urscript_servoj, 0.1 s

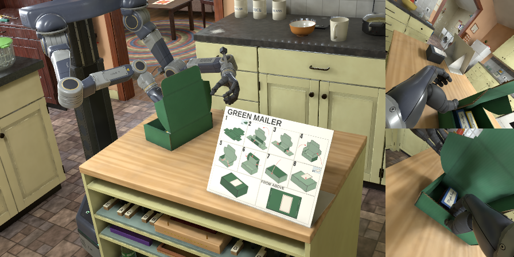R joints 18 66 -96 99 23 -79 80, 491 18 47, 10 2 -99, 99 12 10, 0, tips 15 39 123, 21 51 125, 2 50 123, -13 49 122, -28 50 109. L joints 26 37 -13 63 80 -66 7, 640 164 136, 6 -96 -25, -100 -7 2, 49, tips 14 -16 124, 21 -80 125, 3 -80 125, -12 -81 122, -27 -83 109. Torso joints 602. Base. Camera 1872 -1029 885, -68 57 -46, 68 73 -9
servoj([0.3157, 1.1498, -1.6685, 1.7236, 0.4031, -1.3738, 1.4019]) # right
rq_move(255) # right
set_thumb([0.015, 0.039, 0.123]) # right
set_index([0.021, 0.051, 0.125]) # right
set_middle([0.002, 0.050, 0.123]) # right
set_ring([-0.013, 0.049, 0.122]) # right
set_little([-0.028, 0.050, 0.109]) # right
servoj([0.4556, 0.6486, -0.2213, 1.0924, 1.3944, -1.1512, 0.1299]) # left
rq_move(125) # left
set_thumb([0.014, -0.016, 0.124]) # left
set_index([0.021, -0.080, 0.125]) # left
set_middle([0.003, -0.080, 0.125]) # left
set_ring([-0.012, -0.081, 0.122]) # left
set_little([-0.027, -0.083, 0.109]) # left
set_torso([0.602])
set_base([0.000, 0.000, 0.0000])

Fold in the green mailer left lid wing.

servoj([0.3122, 1.1443, -1.6724, 1.7145, 0.3965, -1.3747, 1.4093]) # right
set_thumb([0.021, 0.080, 0.098]) # right
set_index([0.018, 0.025, 0.111]) # right
set_middle([0.004, 0.042, 0.119]) # right
set_ring([-0.011, 0.041, 0.118]) # right
set_little([-0.027, 0.049, 0.108]) # right
servoj([0.4446, 0.6191, -0.2342, 1.1692, 1.3787, -1.1642, 0.1778]) # left
rq_move(114) # left
set_thumb([0.015, -0.012, 0.124]) # left
set_middle([0.003, -0.081, 0.125]) # left
set_ring([-0.012, -0.080, 0.122]) # left
set_base([0.000, 0.000, -0.0002])
